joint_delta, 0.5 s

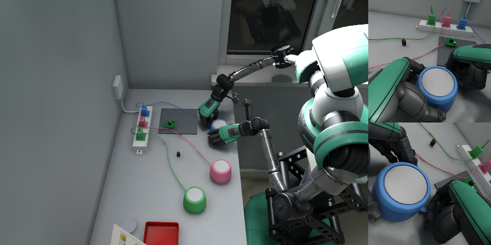R joints 40 63 -48 113 67 -56 5, 458 -196 859, -10 1 -100, 79 61 -7, 0, tips 16 39 106, 19 52 109, 7 43 68, -10 42 60, -21 41 54. L joints 28 9 -66 113 -18 -82 110, 413 -135 884, 29 -59 -75, -89 -46 1, 80, tips 17 2 124, 22 -95 127, 4 -92 125, -12 -93 122, -28 -95 107. Torso joints 271. Base. Camera 456 886 1962, 8 -70 -71, -99 -10 -1

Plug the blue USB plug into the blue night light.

R502499501495501500496501t504519487i505481484m500501498r499500499l500500499 L501497498497496494497485t499458496i498516502m500510500r500500500l501501501 B500500500
